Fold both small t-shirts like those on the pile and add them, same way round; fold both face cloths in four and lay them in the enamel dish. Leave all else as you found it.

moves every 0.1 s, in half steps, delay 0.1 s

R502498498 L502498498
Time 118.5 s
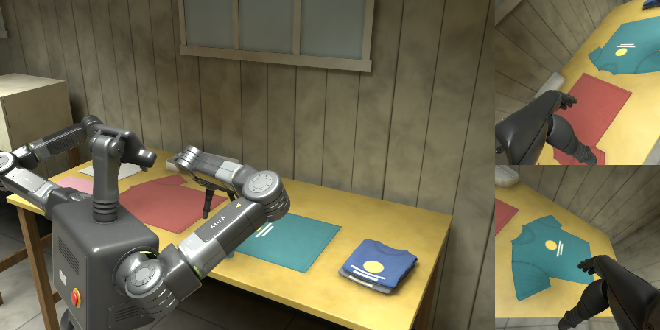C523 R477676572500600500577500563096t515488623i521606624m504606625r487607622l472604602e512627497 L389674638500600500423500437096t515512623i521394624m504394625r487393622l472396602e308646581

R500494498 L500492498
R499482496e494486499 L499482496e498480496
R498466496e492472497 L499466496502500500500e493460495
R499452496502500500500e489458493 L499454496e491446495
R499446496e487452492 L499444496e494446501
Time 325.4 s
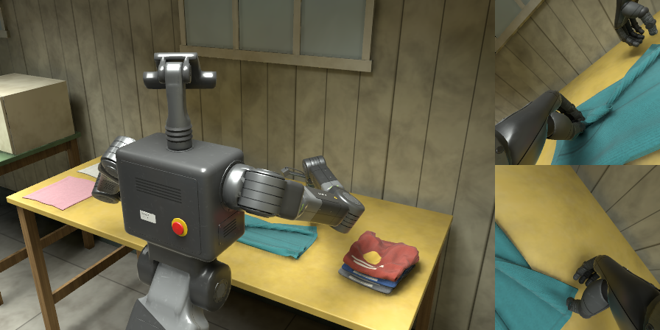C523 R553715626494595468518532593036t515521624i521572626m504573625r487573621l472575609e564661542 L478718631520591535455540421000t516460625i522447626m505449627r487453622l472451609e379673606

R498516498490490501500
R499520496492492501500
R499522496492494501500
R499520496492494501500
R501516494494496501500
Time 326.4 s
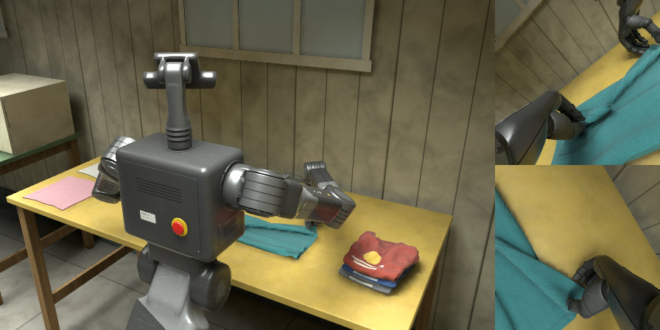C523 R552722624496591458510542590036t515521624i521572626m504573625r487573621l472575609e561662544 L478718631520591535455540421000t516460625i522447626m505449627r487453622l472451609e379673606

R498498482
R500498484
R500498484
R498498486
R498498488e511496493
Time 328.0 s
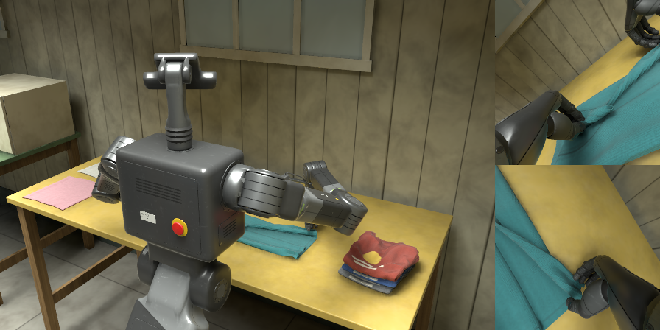C523 R551717616495591458512542590036t515521624i521572626m504573625r487573621l472575609e568661537 L478718631520591535454540421000t516460625i522447626m505449627r487453622l472451609e379673606

R496488482502508500500
R498490482504508499500
R498492482504506499500
R496494482504506499500
R496496482504508499500
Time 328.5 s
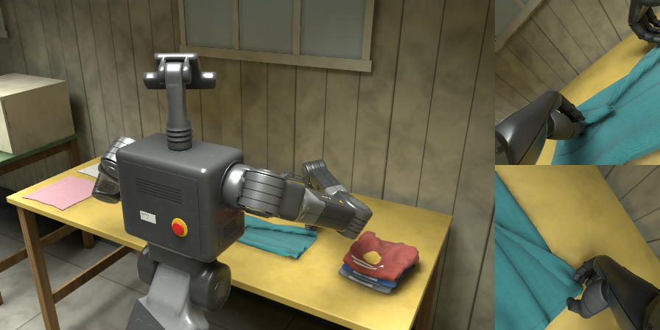C523 R550715612493592461517540590036t515521624i521572626m504573625r487573621l472575609e570662532 L478718631520591535454540421000t516460625i522447626m505449627r487453622l472451609e379673606

R496498482504508499500
R496498484504508499500
R496498488
hold
hold
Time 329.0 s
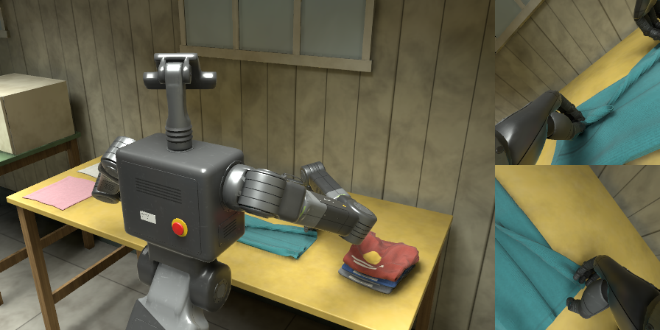C523 R549715609491593464523537590036t515521624i521572626m504573625r487573621l472575609e572664529 L478718631520591535454540421000t516460625i522447626m505449627r487453622l472451609e379673606

hold
R501498504504498499500
R503498510508498499500
R506498513510498497500
R506498515512496496500
R504498516512496496500
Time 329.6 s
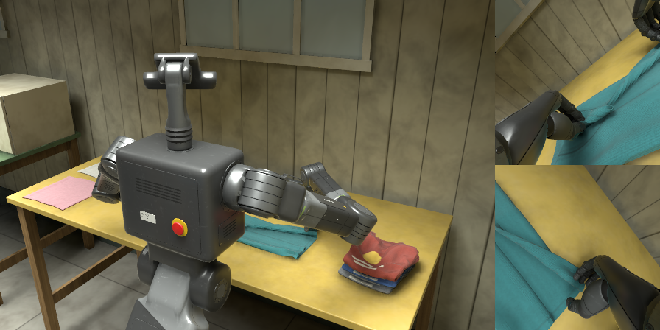C523 R550715611493595469522532592036t515521624i521572626m504573625r487573621l472575609e572664528 L478718631520591535454540421000t516460625i522447626m505449627r487453622l472451609e379673606

R504498516514496496500
R504500518516496498500
R506500517516494498500
R506500517516494496500
R506500517516494496500
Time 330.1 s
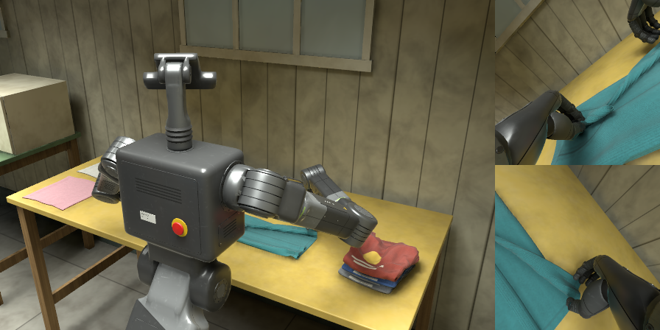C523 R552715617496598480518520596036t515521624i521572626m504573625r487573621l472575609e572665527 L478718631520591535454540421000t516460625i522447626m505449627r487453622l472451609e379673606

R504506518516494498500
R504510518516496498500
R504516514516496498500
R503518510514496498500
R502520504510498499500
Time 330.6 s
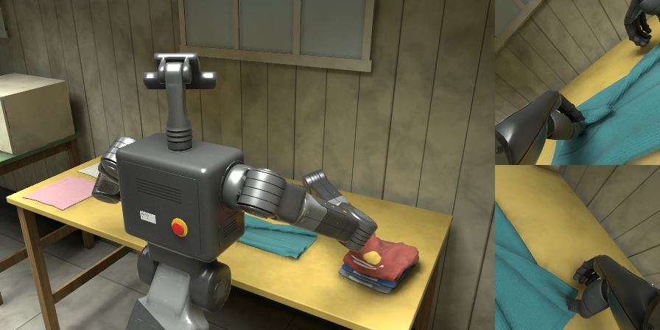C523 R553718622499600494514506599036t515521624i521572626m504573625r487573621l472575609e571668524 L478718631520591535454540421000t516460625i522447626m505449627r487453622l472451609e379673606

R500520502506500499500
R500522500504500499500
R498520498
R500510498
R500502498t500504500i500496500m500497500r500498500l500497500
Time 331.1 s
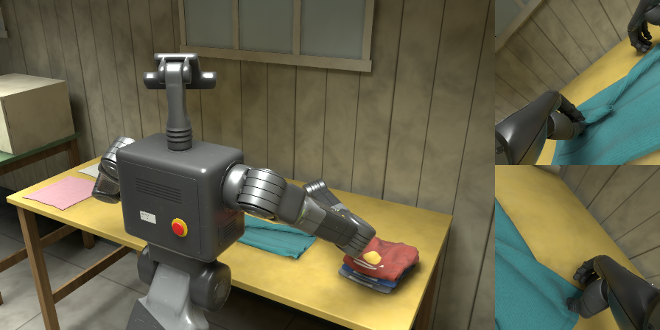C523 R553724622500600498514502599036t515521624i521572626m504573625r487573621l472575609e570670523 L478718631520591535455540421000t516460625i522447626m505449627r487453622l472451609e379673606

R499500496t500506500i500493500m500495500r500496500l500495500
R499500494m500495500r500496500l500495500
R499498494t500505500i500493500m500495500r500496500l500495500
R499498494t500505500i500493500m500495500r500496500l500495500
R499498494i500493500m500495500r500496500l500495500
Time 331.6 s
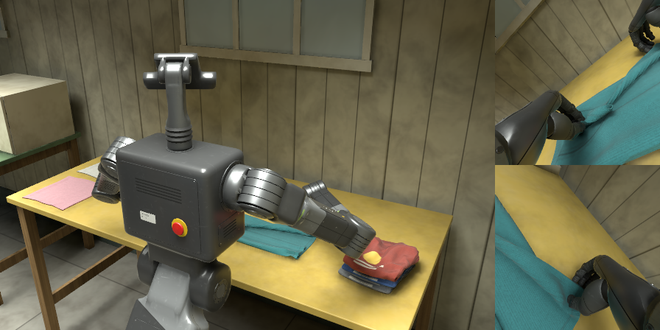C523 R553724622500600498514502599023t515528625i521564626m504566626r487568621l472568609e570670522 L478718631520591535455540421000t516460625i522447626m505449627r487453622l472451609e379673606

R499498492t500504500i500493500m500494500r500496500l500495500
Rt500505500i500493500m500494500r500496500l500495500
R499500494t500505500i500492500m500494500r500496500l500495500
R499500494t500505500i500492499m500494500r500496500l501495500
R499498492t500506500i500492498m500494500r500496500l501495500
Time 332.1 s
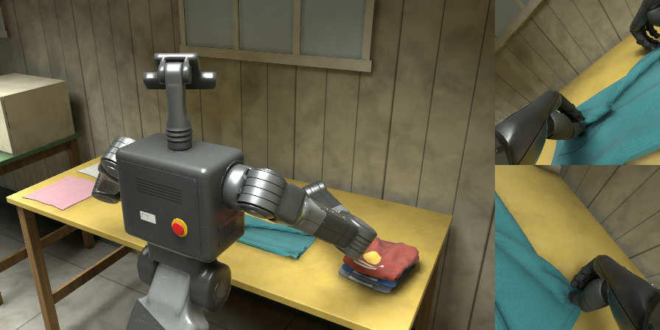C523 R553724620500600498514502599007t515534625i521553626m504557626r488562621l472560609e571671521 L478718631520591535455540421000t516460625i522447626m505449627r487453622l472451609e379673606

R501498492t500506499m500494499r500496500l500495500
R501498494t500506500m500494500r500496500l500495500
R499500494t500507499i500498499m500494499r500496500l500495500
R499498494t501510497i499494498m500498499r500494500l500494500
Rt503527489i498484493m500493496r500491500
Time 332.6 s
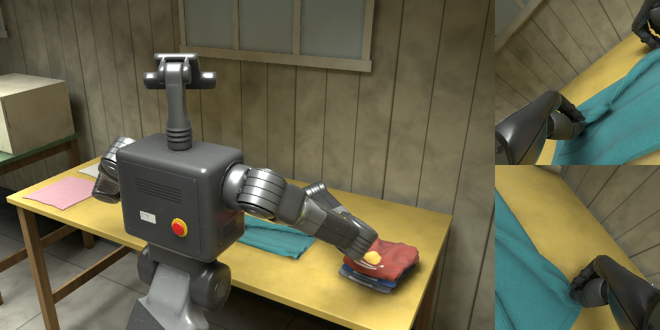C523 R553724619500600498514502599000t515537626i522550626m504549626r487556621l472552609e571671520 L478718631520591535455540421000t516460625i522447626m505449627r487453622l472451609e379673606

Rt505541478i497477488m501489493
Rt507545474i497474486m501488493
hold
Rt507541475
hold
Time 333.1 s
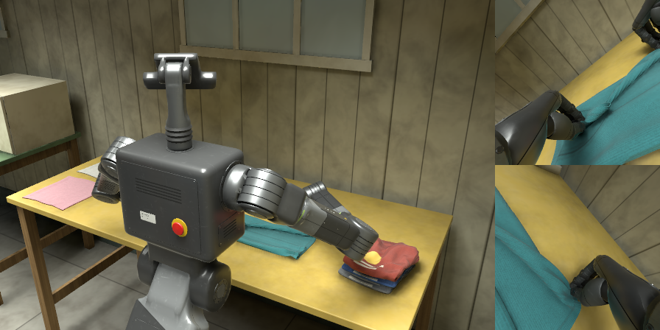C523 R553724619500600498514502599000t516542624i522551626m507549625r487547621l472549609e571670520 L478718631520591535455540421000t516460625i522447626m505449627r487453622l472451609e379673606

hold
hold
R500500498
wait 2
R500496498502502500500
R502492498504506499500
R501486496504508499500
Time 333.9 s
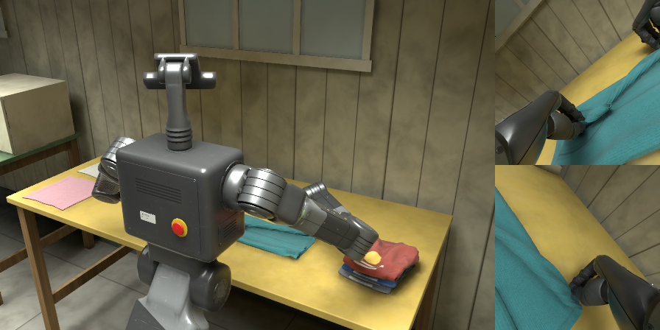C523 R553723619500600499515501599000t515544623i523550626m507547624r487547621l472549609e571671519 L478718631520591535455540421000t516460625i522447626m505449627r487453622l472451609e379673606

R503484496504510499500
R503482496506512499500
R503480496508512497500e505498491
R503478494508512497500
R501478494508512499500
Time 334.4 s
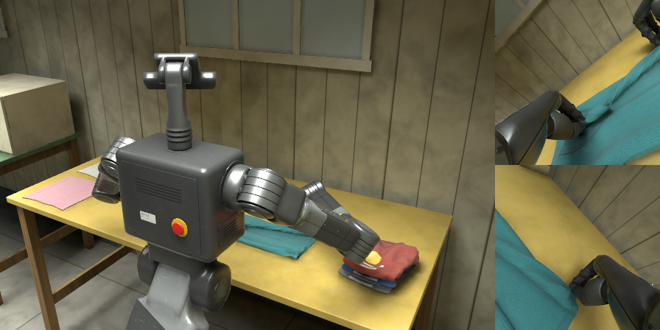C523 R554719618501600504524496597000t516545623i523550626m507547624r487547621l472549609e572671517 L478718631520591535455540421000t516460625i522447626m505449627r487453622l472451609e379673606

R499480490508512499500
R501480490508512497500
R501480490508510497500
R499484490506510497500
R499486490506508497500
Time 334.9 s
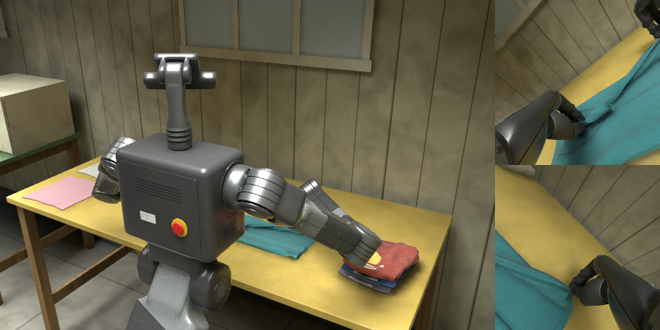C523 R554715616504599510533489594000t516545623i523550626m507548624r487547621l472549609e572672514 L478718631520591535455540421000t516460625i522447626m505449627r487453622l472451609e379673606

R497488492506506497500
R499492494
hold
hold
hold
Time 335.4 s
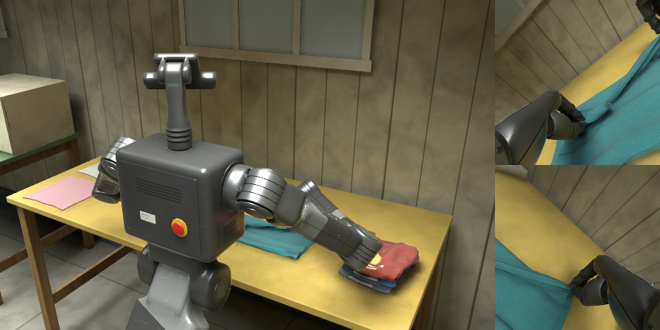C523 R554713615505599513536486592000t516545623i523550626m507548624r487547621l472549609e572673513 L478718631520591535455540421000t516460625i522447626m505449627r487453622l472451609e379673606

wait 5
R495500493502502500500
R492500487506502497500
R492502483508500497500
R492504481510500497500
R491506477512500496500
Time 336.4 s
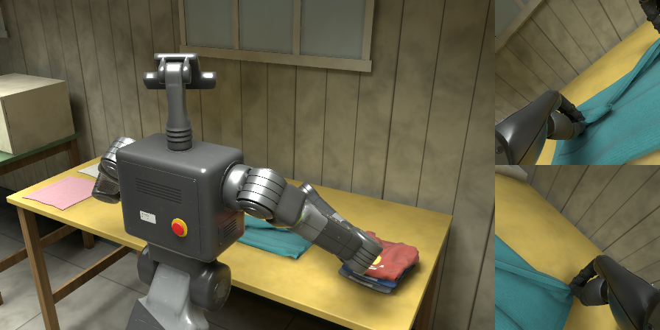C523 R552713612507598518537481591000t516545623i523550626m507548624r487547621l472549609e572674509 L478718631520591535455540421000t516460625i522447626m505449627r487453622l472451609e379673606

R489508475511500495500
R489510477511500495500
R489512477511500495500
R489514477512500496500
R489514479512500496500
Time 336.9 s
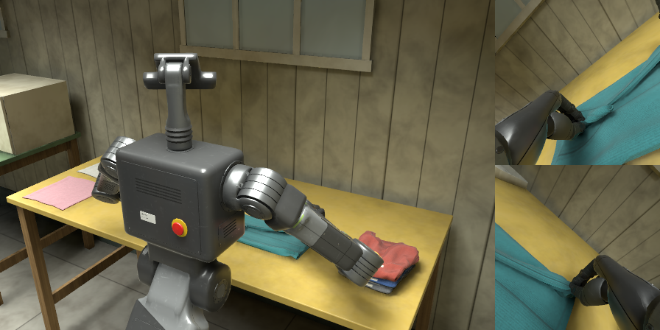C523 R550716607511595528535470589000t516545623i523550626m507548624r487547621l472549609e570678500 L478718631520591535455540421000t516460625i522447626m505449627r487453622l472451609e379673606

R492514481512500496500
R492514485511500495500e493508477
R492512487508500497500
R495510489506500497500
R497506492
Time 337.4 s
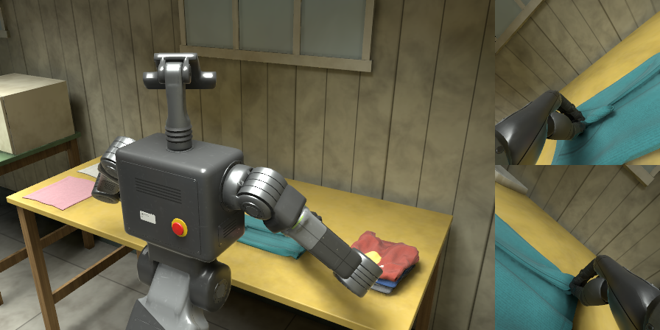C523 R548720603514592535534462586000t516545623i523550626m507548624r487547621l472549609e568680494 L478718631520591535455541421000t516460625i522447626m505449627r487453622l472451609e379673606

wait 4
R500500502
hold
hold
hold
R500498498502500500500t505532481i496478489m498492495r500502501l500503501 L500498498t505461478i497521490m500510494r499496501l499496501
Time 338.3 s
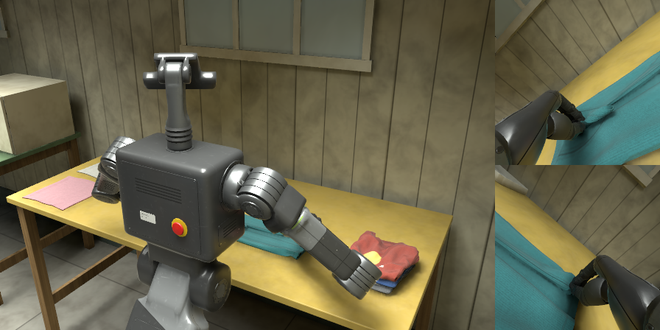C523 R548720603515592536534461586000t516545623i523550626m507548624r487547621l472549609e568681494 L478718631520591535455541421000t516460625i522447626m505449627r487453622l472451609e379673606

R499498496t502511493i498496497m498506500r499513502l498511502 L500498498498500500500t501489495i499496500m498490500r498480503l496482503
R497500494502500500500t500483501i500518501m499523503r499524502l499523501 L498498496496500501500t499525500i499470501m498467501r499463502l498464501
R497500494t501470503i500522500m500526503r499524501l500524500 L498496498496500502500t500538500i499460499m499464500r499462499l502467499
R497500494502500500500t501471504m500518501r501514499l501515499 L500498498494500503500t500543499i499468497m500474498r502478498l503475496
R497498494t500484501i499513499m500510499r501508498l502508499 L500498498494500503500t500522498i500485497m500486497r502489498l503487496
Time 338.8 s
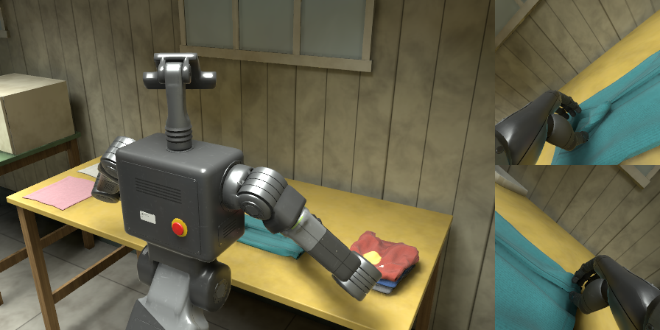C523 R547720602515592537534460585033t515523625i522570626m504572627r487573623l471574610e568681493 L478718630519593533454538420065t516492626i521411626m504414627r486413623l471413610e379672606

R497498494l501505499 L500498498493500505500i500497499r502494498
R497498494 L500496500493500505500
R497496494i500501500 L502496502491500505500r500498499
R495494493 L502494502491500505500
R495492493498500500500 L502494502489500507500
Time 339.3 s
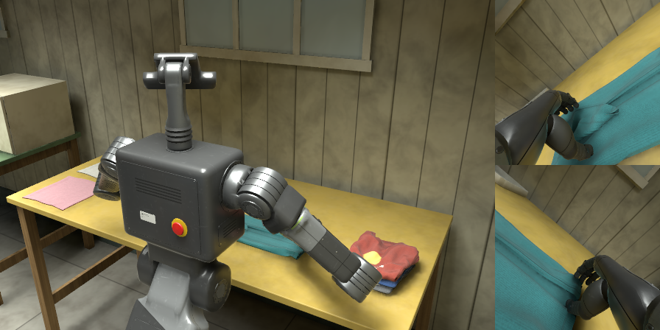C523 R546720601515591538534460585044t515517624i521577625m504576626r487577622l472579609e568681492 L478718630515595526453530417077t515499624i521408625m504407625r488407621l472406607e380671608

R497492490496500501500 L502492502487500508500
R497488492496500501500 L502492504487500508500
R497488492496500502500 L504492501487500508500e510484519
R497488492496500502500 L504492501487500508500
R499486492496500501500 L502492502487500508500
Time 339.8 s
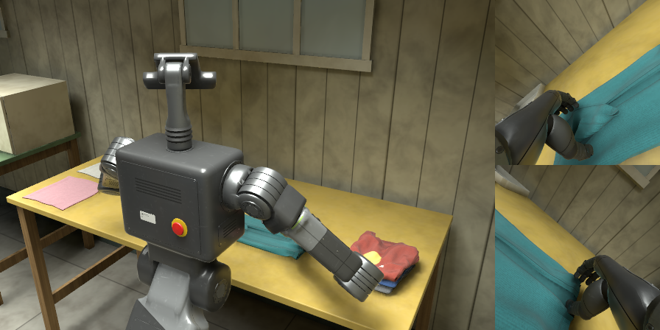C523 R545717599514593535534463586044t515517624i521576625m504576626r487577622l472579609e569680491 L479716630508599515451517414077t515499624i521408625m504407625r488407621l472406607e383668612

R497484492494498501500 L502494504487500508500
R497482492494498503500 L504492503489500505500
R499480492492498503500 L506492503489500505500
R499478494492496503500 L504492503489500505500
R501476494492494503500 L505492505489500507500
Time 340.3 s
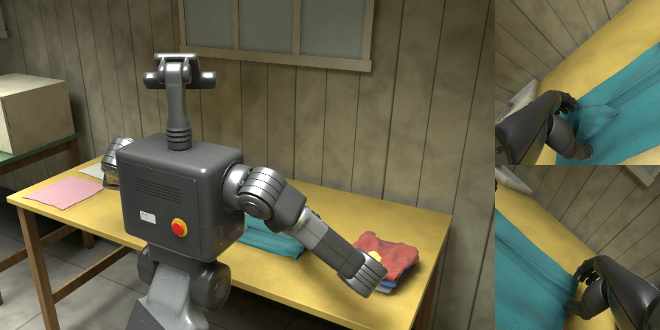C523 R545713597511595530533468589044t515517625i521576625m504576626r487577622l472579609e571677492 L479715630503600504450505413077t515499624i521408625m504407625r488407621l472406607e386666614

R499474494492494503500 L505492505489500507500
R499472494490494503500 L507492505491500505500
R499474492490494503500 L506494503491500505500
R499482494 L504494501
hold
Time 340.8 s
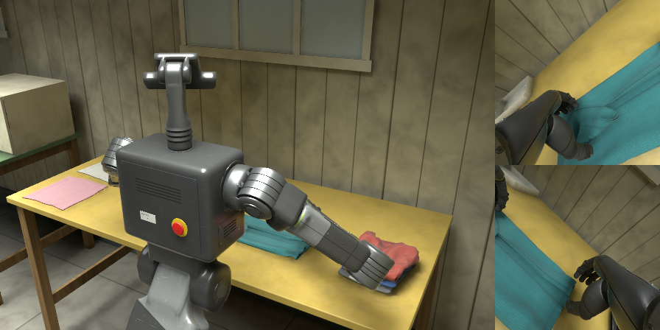C523 R545707595508597524530475592044t515517625i521576625m504576626r487577622l472579609e575673493 L481713631498600496450495413077t515499624i521408625m504407625r488407621l472406607e390665616

R498498498498500500500 L498498500
L498498500500500500500
hold
L500502498498500500500
R500498500 L504508498
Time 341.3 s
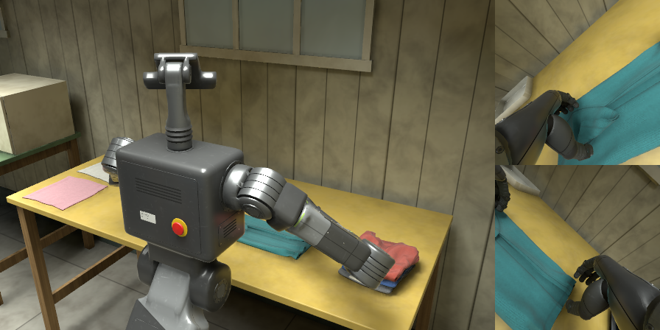C523 R545707595508597523530476592044t515517625i521576625m504576626r487577622l472579609e575672494 L481713631498600495450495413077t515499624i521408625m504407625r488407621l472406607e390665616

L503514494496500502500
L503516492496500502500
L501514490496500502500
L499512490
L494512487
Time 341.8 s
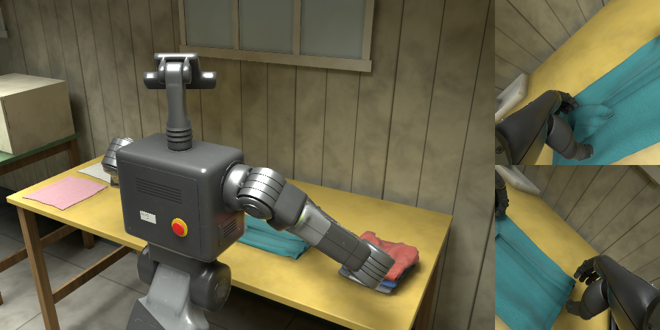C523 R545707595508597523530476592044t515517625i521576625m504576626r487577622l472579609e575672494 L481717630496600492451491414077t515499624i521408625m504407625r488407621l472406607e391666616

L489510479
L485506474
L484502470
L482498470
L482496470
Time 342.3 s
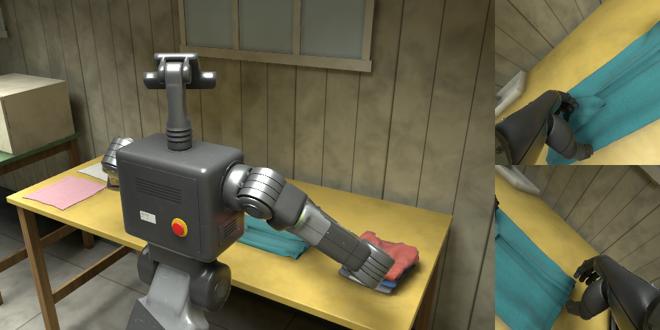C523 R545707595508597523530476592044t515517625i521576625m504576626r487577622l472579609e575672494 L478719623496600493451492413077t515499624i521408625m504407625r488407621l472406607e388668614

L482498468e486496498
L482498468
L482496470
L482496468
L482496470
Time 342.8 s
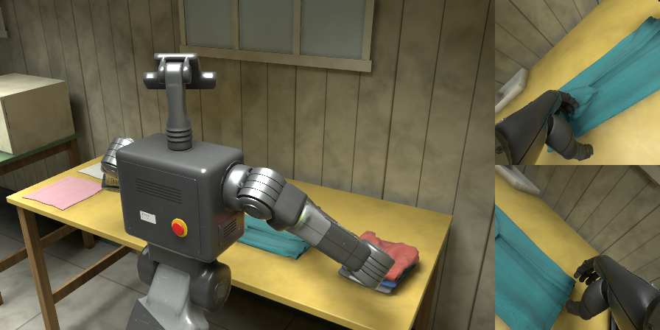C523 R545707595508597523530476592044t515517625i521576625m504576626r487577622l472579609e575673494 L473718615496600493451492414077t515499624i521408625m504407625r488407621l472406607e384668612

L482498470
L484498472
L484498472
L485496474
L487494477
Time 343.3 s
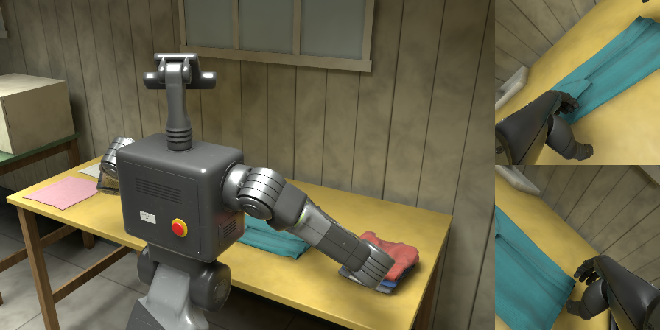C523 R545707595508597523530476592044t515517625i521576625m504576626r487577622l472579609e575673494 L469718608496600493451492413077t515499624i521408625m504407625r488407621l472406607e381668610

L490490481
L490486485
L492484487
L495484489
L497486490
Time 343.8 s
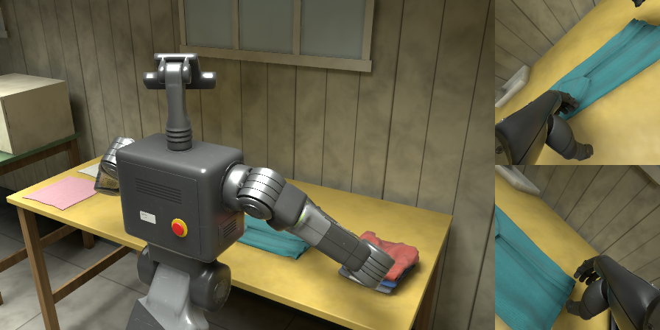C523 R545707595508597523530476592044t515517625i521576625m504576626r487577622l472579609e575673494 L467715604496600493451491414077t515499624i521408625m504407625r488407621l472406607e380668610

hold
hold
hold
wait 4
R496498499500496500500 L499496508500504500500t500492500i500506500m500506500r500506500l500505502
R492498499500494500500 L496492515502508500500t500486500i500512500m500511500r500512500l500511502
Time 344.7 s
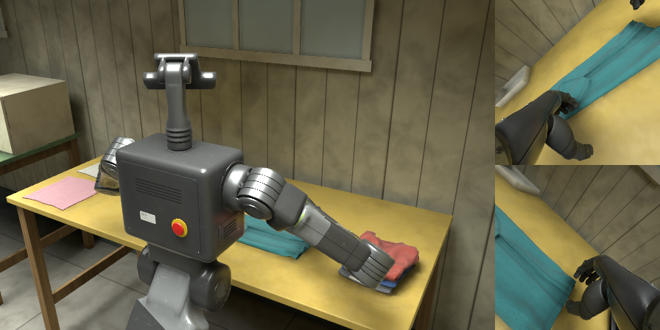C523 R544707595508597523529476593044t515517625i521576625m504576626r487577622l472579609e575672494 L466714604496600493450491414074t515498624i521409625m504409625r488408621l472407608e380668610

R488498500498492500500 L494490519502510498500t500486500i500513500m500512500r500513500l500512501
R486498500498490502500 L492490519502510498500t500499500i500502500m500504500r500506500l500505500
R484496498498488502500 L493490521502512498500t500489500i500505500m500502500r500505500l500503499
R484496500498488500500 L495490523502512498500t500500501i500502500m500502500r500502500l500502500
R482496500496488501500 L495490523502514500500t500496500i500505500m500505500r500503500l500503500
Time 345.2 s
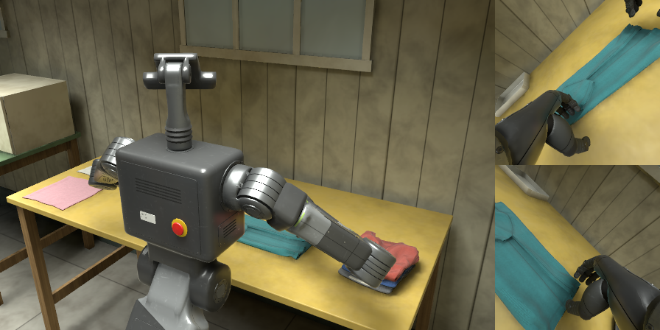C523 R540707595505597522521478595044t515517625i521576625m504576626r487577622l472579609e576671494 L465712609497600495441494419047t515482624i521421625m504419625r488422621l473420609e374662611

R480496503496488501500e505490511 L493490525502514500500
R476496501496486501500e505490511 L491490527504516498500t501485497i500507499
R474496503498486500500e504494514 L493488527504516498500t499500500i500501500
R472498504498484500500 L493488527502518498500t500503500
R470498506496484501500 L494490529502518498500
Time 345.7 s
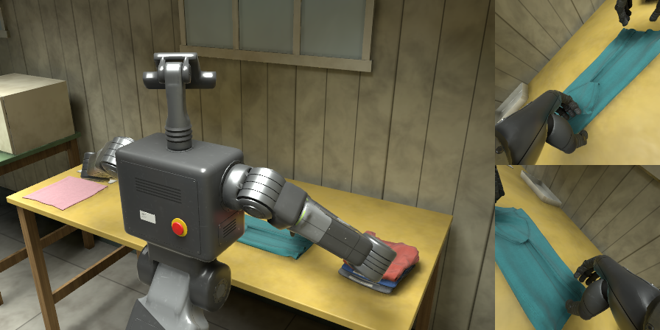C523 R534706595502598519509480598044t515517625i521576625m504576626r487577622l472579609e577670498 L463709616497600497430496428041t515480624i521425625m504423625r488423621l472421609e369655611

R469496506496484501500 L494490531502520498500
R465498507496482501500 L496492531501522496500
R465498509496482501500 L498492531501522496500
R463498511496480501500 L498494531502522498500
R461498511494480501500 L500496530502522498500
